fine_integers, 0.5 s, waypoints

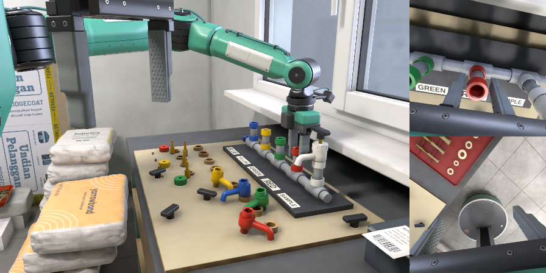R 557 -38 345, 0 0 -100, 0 -100 0, 110. L 620 570 99, 0 0 -100, 65 -76 0, 39. Base. Camera 760 -305 403, -40 87 -28, 91 41 -2
55744,-3839,34456,31398,-8,-38,11000,62019,56971,9939,-29472,-10797,-83,3946,0,0,0

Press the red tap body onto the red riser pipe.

55748,-3822,34393,31396,-4,-49,11000,61680,54545,15214,-30924,-5226,189,4346,-25,0,3
